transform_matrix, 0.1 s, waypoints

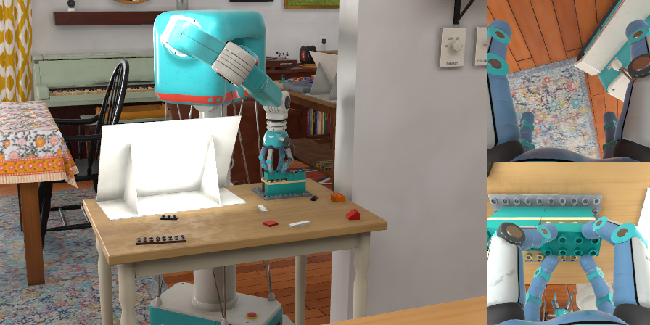R 320 -184 829, 0 -1 -100, -100 2 0, 37, tips 0 -24 122, 27 0 122, 0 26 122, -26 0 122. L -131 349 475, 7 -3 -100, 97 -22 8, 126, tips 0 73 123, 73 0 123, 0 -73 123, -73 0 123. Base. Camera 1118 -2085 1339, -42 88 -23, 90 43 0
right matrix: -0.016 -1.000 -0.001 0.320 -1.000 0.016 -0.006 -0.184 0.006 0.001 -1.000 0.829; gripper: 0.037; thumb: 0.000 -0.024 0.122; index: 0.027 0.000 0.122; middle: 0.000 0.026 0.122; ring: -0.026 0.000 0.122
left matrix: 0.222 0.972 0.070 -0.131 0.975 -0.221 -0.031 0.349 -0.015 0.076 -0.997 0.475; gripper: 0.126; thumb: 0.000 0.073 0.123; index: 0.073 0.000 0.123; middle: 0.000 -0.073 0.123; ring: -0.073 0.000 0.123
base: 0.000 0.000 0.000

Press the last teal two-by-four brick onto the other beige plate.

right matrix: -0.016 -1.000 0.014 0.322 -1.000 0.016 0.002 -0.183 -0.002 -0.014 -1.000 0.823; gripper: 0.022; thumb: 0.000 -0.002 0.110; index: -0.006 0.000 0.103; middle: 0.000 -0.006 0.103; ring: 0.007 0.000 0.102
left matrix: 0.225 0.972 0.067 -0.131 0.974 -0.223 -0.032 0.349 -0.016 0.072 -0.997 0.475
base: 0.000 0.000 0.001
